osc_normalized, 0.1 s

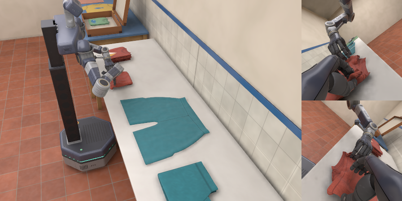R 277 -106 62, 0 15 -99, 0 99 15, 65, tips 15 7 124, 21 87 125, 4 87 125, -13 88 122, -27 87 110. L 273 41 25, 0 -53 -85, 0 85 -53, 2, tips 17 -42 122, 21 -60 126, 4 -58 125, -12 -53 122, -27 -54 109. Base. Camera -24 -1840 1226, 26 74 -62, 95 -33 1

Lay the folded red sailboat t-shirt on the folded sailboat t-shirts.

[-0.001, 0.004, -0.021, -0.010, 0.002, 0.000, -0.41, 0.000, 0.000, 0.000, 0.000, 0.000, 0.000, 0.000, 0.000, 0.000, 0.000, 0.000, 0.000, -0.002, 0.006, -0.002, 0.000, 0.005, -0.002, 0.000, 0.000, 0.000, 1.00, 0.000, 0.000, 0.000, 0.000, 0.000, 0.000, 0.000, 0.000, 0.000, 0.000, 0.000, 0.000, 0.000, 0.000, 0.000, 0.000, 0.000, 0.000]
